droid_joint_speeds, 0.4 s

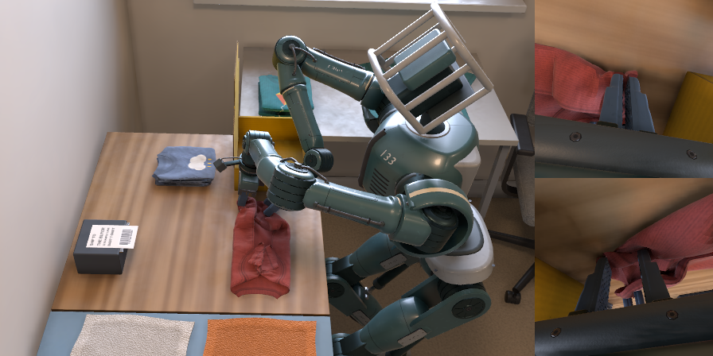R joints 109 20 -126 135 -132 76 -53, 382 -83 23, 59 -2 -81, 2 100 -1, 31. L joints 106 -2 -113 84 -81 65 83, 455 -87 42, 18 -5 -98, -2 -100 5, 5. Torso joints 258. Base. Camera 432 1168 1220, -3 -75 -66, -100 1 3

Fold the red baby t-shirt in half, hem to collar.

[-0.02, -0.01, -0.01, -0.01, -0.02, 0.00, 0.01, 0.72, 0.00, 0.00, 0.00, 0.00, 0.00, 0.00, 0.00, 0.94, 0.000, 0.000, 0.000, 0.000]
